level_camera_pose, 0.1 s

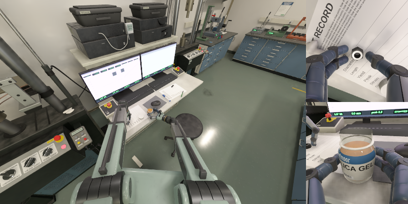R -24 817 636, -83 15 54, 55 0 84, 57, tips 0 -37 145, 12 38 147, -12 38 147. L -237 838 546, 0 100 0, 31 0 95, 32, tips 0 25 145, 12 -24 147, -12 -24 146. Camera 857, 0 72 69, 100 0 0
R494704409417515554555500584057t500500500i500500500m500500500 L441710387500600500531500595032t500500500i500500500m500500500

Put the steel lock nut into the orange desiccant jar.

R494704409417515554555500584042t500525493i500478495m500478495 L441710386500600500531500595026t500494500i500506500m500505500
